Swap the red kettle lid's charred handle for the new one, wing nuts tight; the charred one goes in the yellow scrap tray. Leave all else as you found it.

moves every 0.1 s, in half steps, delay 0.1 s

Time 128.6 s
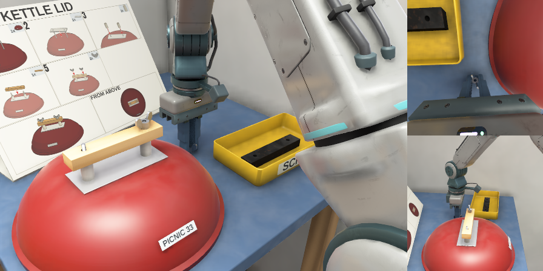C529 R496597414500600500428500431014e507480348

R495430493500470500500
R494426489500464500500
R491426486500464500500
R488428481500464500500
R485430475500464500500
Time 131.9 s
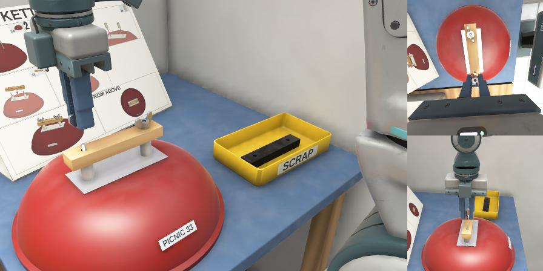C529 R461558359500600500567500426014e521458310

R500528500
R500518500
R500514500
R500508500
hold
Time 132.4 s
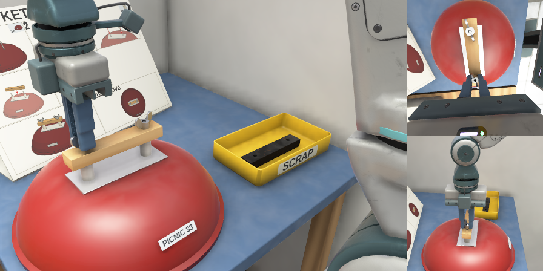C529 R461564359500600500567500426014e519459312

hold
R500502500500546500500
R500504500500590500500
R500504500500608500500
R500502500500612500500
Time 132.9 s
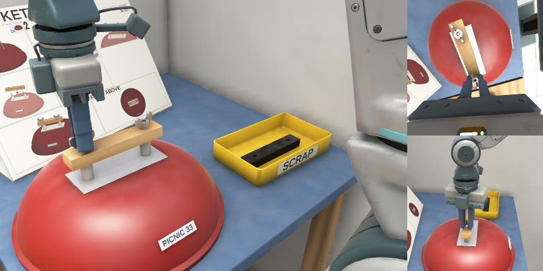C529 R461564359500600500531500405014e518459311

R500502500500612497500
R500502500500612497500
R500504500500612500500
R500504500500612500500
R499504501500612500500e487502488
